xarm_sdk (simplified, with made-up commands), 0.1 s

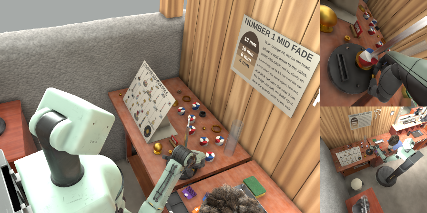R 609 136 776, 9 -19 -98, 91 42 0, 5, tips 21 38 128, 25 69 131, 8 54 76, -14 51 67. Base. Camera -22 -377 1836, 47 61 -64, 81 -58 5
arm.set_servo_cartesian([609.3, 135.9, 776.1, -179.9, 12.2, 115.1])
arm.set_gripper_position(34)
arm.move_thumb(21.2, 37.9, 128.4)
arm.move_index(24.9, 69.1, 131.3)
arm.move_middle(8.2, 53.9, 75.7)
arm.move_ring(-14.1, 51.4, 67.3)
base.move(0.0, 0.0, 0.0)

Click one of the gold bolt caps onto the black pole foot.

arm.set_servo_cartesian([609.8, 135.0, 780.0, -180.0, 12.2, 115.1])
arm.set_gripper_position(38)
arm.move_thumb(21.2, 37.1, 128.0)
arm.move_index(25.0, 69.0, 129.9)
arm.move_middle(8.2, 53.9, 76.3)
arm.move_ring(-14.0, 51.5, 67.2)
base.move(-0.1, 0.0, 0.0)
